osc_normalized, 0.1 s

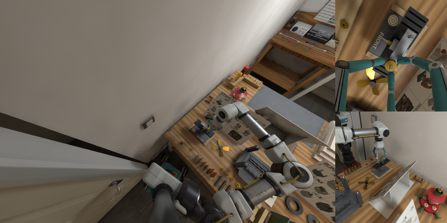R 514 -93 166, 0 0 -100, 97 -23 0, 29, tips 0 -21 199, 18 10 200, -18 11 199. Base. Camera 86 28 1022, 39 26 -88, 54 -84 -1

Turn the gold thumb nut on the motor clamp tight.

[-0.002, 0.000, -0.001, -0.002, 0.001, 0.325, 0.67, 0.000, 0.006, 0.000, 0.000, 0.000, 0.000, 0.007, -0.004, 0.000, 0.000, 0.000, 0.000]
